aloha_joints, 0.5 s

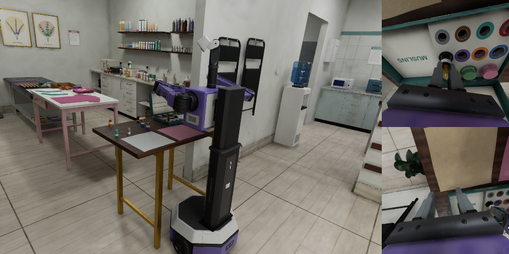R joints 139 98 64 134 -22 -143 96, 329 -359 182, 0 0 -100, 0 100 0, 50. L joints 100 -8 76 70 -63 -85 83, 515 -149 74, 24 -8 -97, 34 94 1, 17. Torso joints 692. Base. Camera -880 1212 579, 63 -71 -31, -73 -68 7
[1.752, -0.136, 1.320, 1.217, -1.102, -1.476, 1.444, 0.18, 2.419, 1.706, 1.124, 2.341, -0.390, -2.488, 1.670, 0.53, 0.692, 0.000, 0.000, 0.000]

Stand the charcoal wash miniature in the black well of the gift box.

[1.724, -0.135, 1.324, 1.217, -1.135, -1.472, 1.450, 0.13, 2.419, 1.705, 1.125, 2.341, -0.387, -2.490, 1.672, 0.53, 0.691, 0.000, 0.000, 0.000]
